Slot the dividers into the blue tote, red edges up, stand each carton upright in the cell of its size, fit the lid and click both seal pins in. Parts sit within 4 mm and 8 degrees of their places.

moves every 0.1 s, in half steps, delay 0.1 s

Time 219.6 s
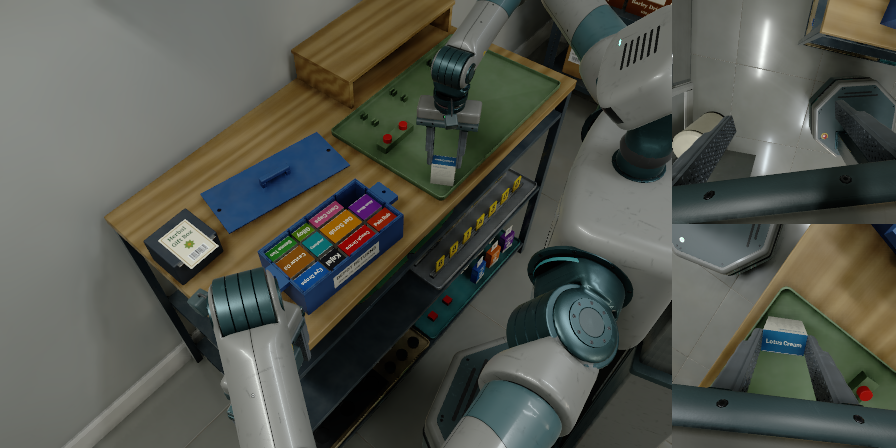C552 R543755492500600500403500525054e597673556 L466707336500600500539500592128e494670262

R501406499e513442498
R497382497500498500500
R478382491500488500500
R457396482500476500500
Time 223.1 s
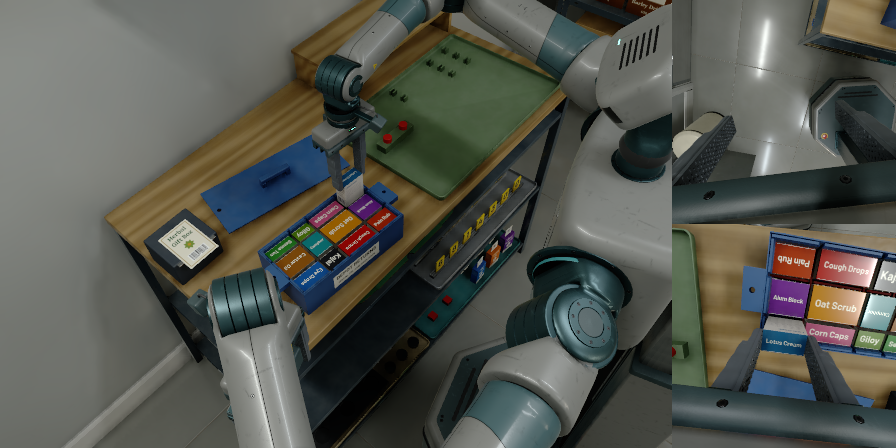C552 R489742470500600499427500432054e547666532 L465707336500600500539500592128e494670262

R503538500
R501554501
R501548501
hold
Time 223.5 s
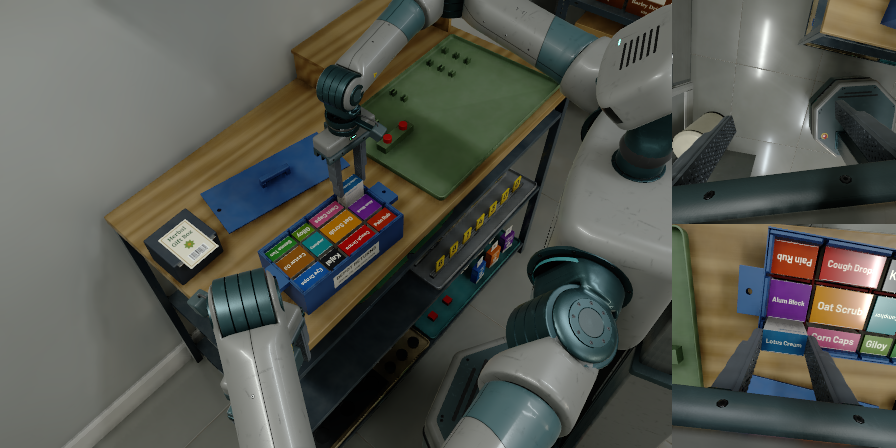C552 R489748469500600499427500432054e547671532 L465707336500600500539500592128e494670262

hold
hold
hold
hold
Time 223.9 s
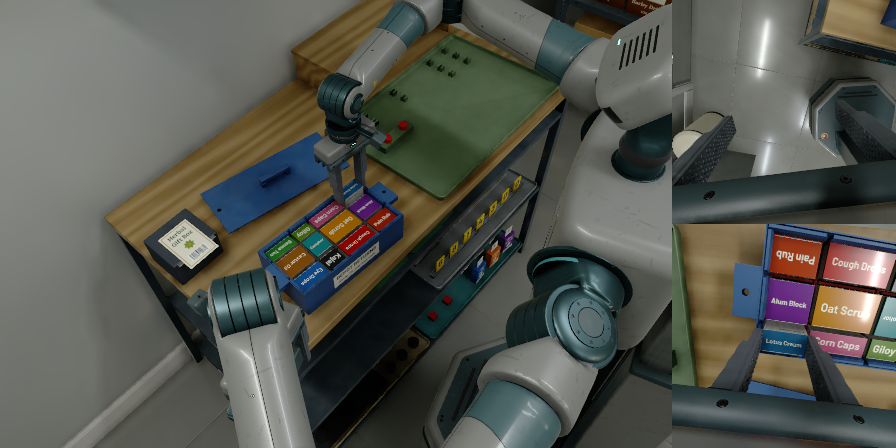C552 R489751469500600499427500432054e546672532 L465707336500600500539500592128e494670262

R504500501500500500508
hold
hold
hold
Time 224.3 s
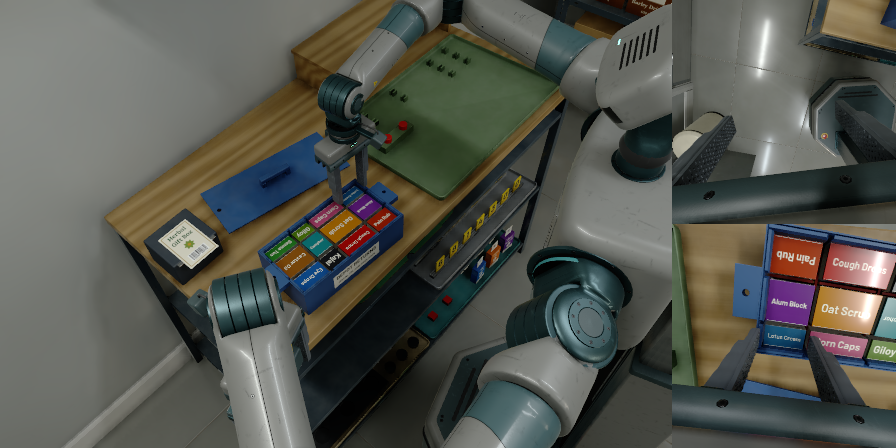C552 R489751470500600499427500432062e547672532 L465707336500600500539500592128e494670262

R499484501500504500500
R494458503500508500500
R476446508500524500497e493468490
R450454516501546501500e482472481
R427472523500566500500e472480471
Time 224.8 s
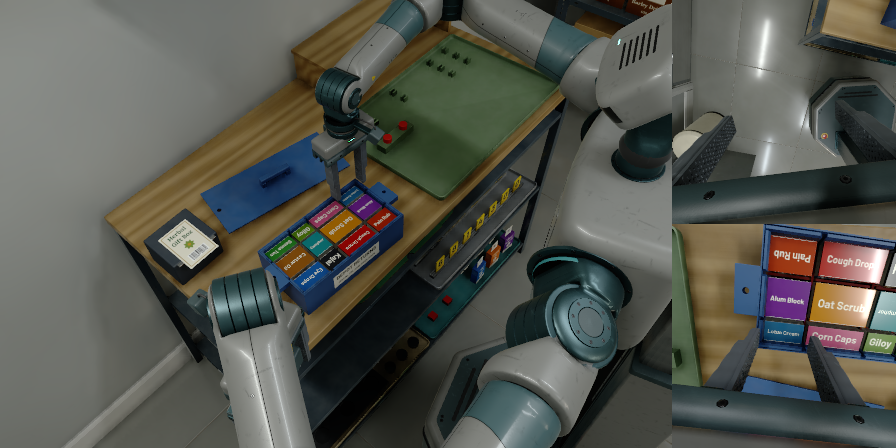C552 R487745470500600500422500437059e546668531 L465707336500600500539500592128e494670262

R415488527500578500497e466492466
R409494530500584500500e463498463
R409496530501586501497e459504459
R409498530501586501500e457504455
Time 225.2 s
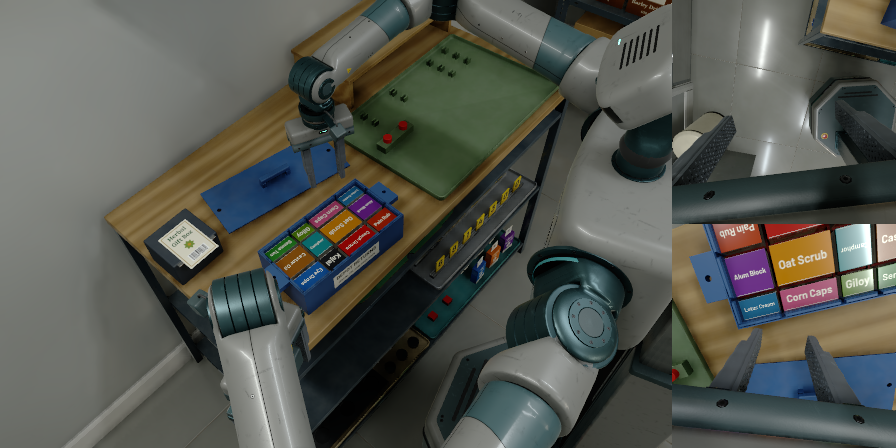C552 R473743474501600499403501475053e540667525 L465707336500600500539500592128e494670262

R411498529501586501497e456506451
R411498529501584501500e454508447
R408498529501584501497
R409498530503584503500
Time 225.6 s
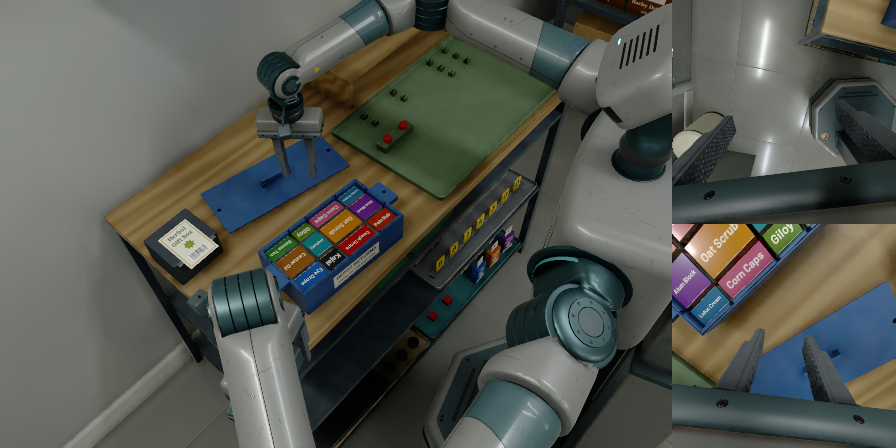C552 R458743479501600499403501523047e533668516 L465707336500600500539500592128e494670262

R409500530503586503497
R411510529501584501500
R413528529501582501500
R429546524501568501500
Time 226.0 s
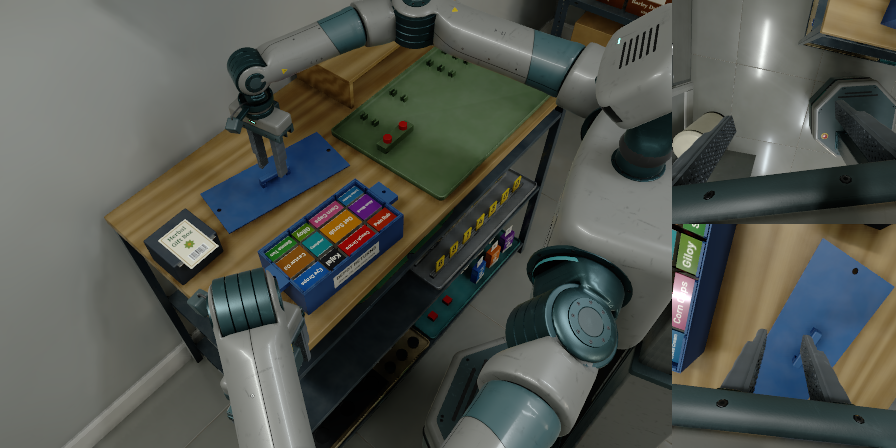C552 R443744483501600499424501565044e524671504 L465707336500600500539500592128e494670262

R453562516503546503500
R478558509503524503500
R493538505
hold
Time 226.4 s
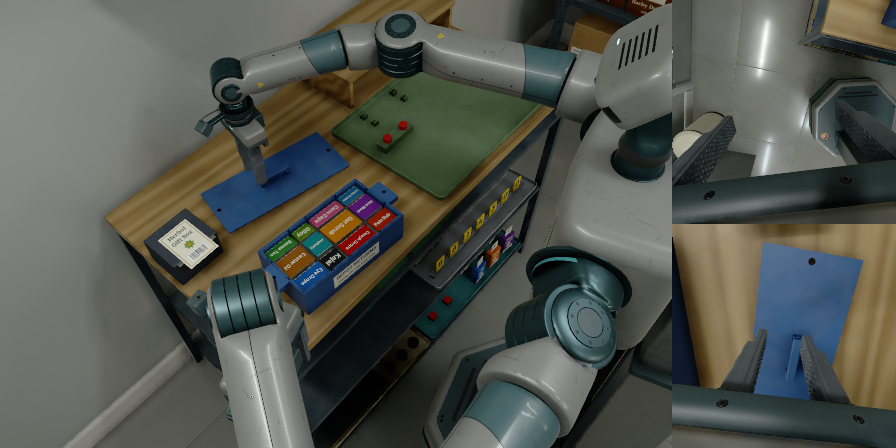C552 R435753486501600500443500582044e519678496 L465707336500600500539500592128e494670262

hold
hold
hold
R521506525
